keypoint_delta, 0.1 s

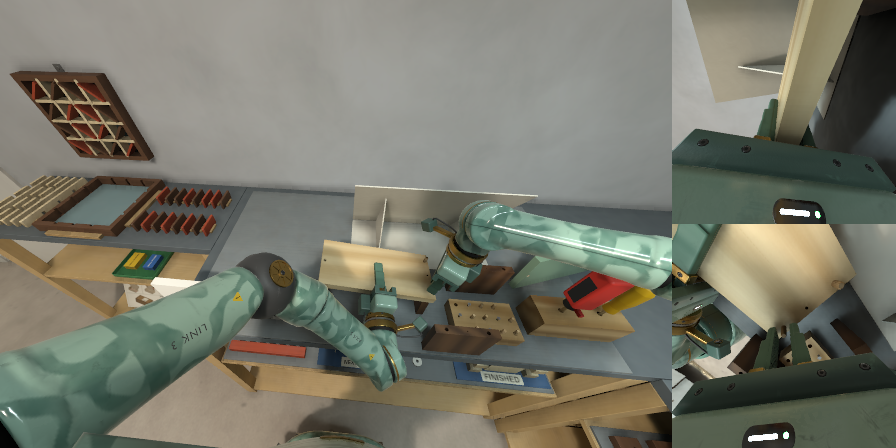R 232 504 292, -15 99 1, 57 8 82, 17. L 103 518 340, 7 0 100, -15 99 1, 18. Base. Head 5 46. Camera 625, 0 72 70, 100 0 0

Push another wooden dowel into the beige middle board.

R501493499500501501500501501 L500500500502482499497517499 B500500500
